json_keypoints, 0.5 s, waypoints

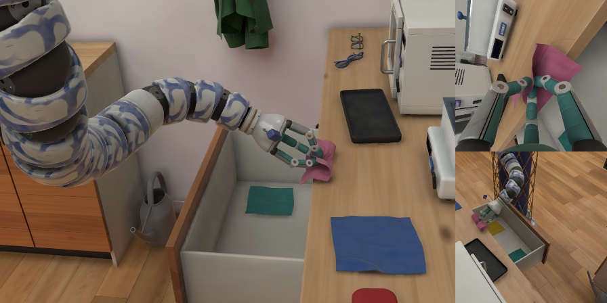R 707 -82 928, 59 -64 -50, -30 40 -86, 3, tips 0 -7 146, 8 7 147, -9 7 147. Camera -8 -840 1557, 47 73 -50, 81 -58 -8
{"arm": {"points": [636.4, -5.2, 987.7, 710.2, -86.3, 937.6, 703.3, -76.9, 917.6], "thumb": [0.0, -6.9, 145.6], "index": [8.5, 6.7, 146.9], "middle": [-8.6, 6.8, 147.3]}}

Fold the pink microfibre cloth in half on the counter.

{"arm": {"points": [636.7, -5.7, 981.0, 710.6, -85.8, 929.6, 704.7, -77.7, 912.3], "thumb": [0.0, -3.2, 143.7], "index": [8.1, 4.5, 146.2], "middle": [-8.7, 4.7, 146.6]}}
